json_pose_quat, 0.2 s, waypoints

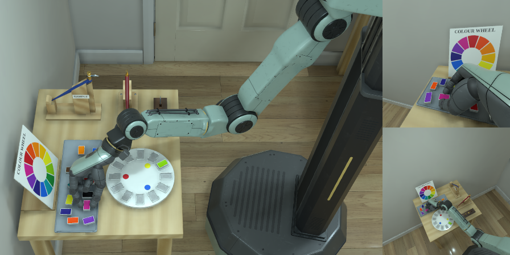R 627 441 24, -11 61 -78, 99 17 0, 6, tips 20 38 148, 21 72 150, 8 52 86, -13 49 77. Camera 279 1141 1460, 6 -58 -81, -98 -18 6
{"arm": {"position": [0.627, 0.441, 0.024], "rotation": [0.252, -0.609, -0.722, -0.210], "gripper": 0.006, "thumb": [0.020, 0.038, 0.148], "index": [0.021, 0.072, 0.150], "middle": [0.008, 0.052, 0.086], "ring": [-0.013, 0.049, 0.077]}}

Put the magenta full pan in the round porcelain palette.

{"arm": {"position": [0.627, 0.441, 0.036], "rotation": [0.252, -0.608, -0.722, -0.211], "gripper": 0.000, "thumb": [0.020, 0.043, 0.148], "index": [0.022, 0.068, 0.150], "middle": [0.008, 0.052, 0.083], "ring": [-0.014, 0.049, 0.074]}}
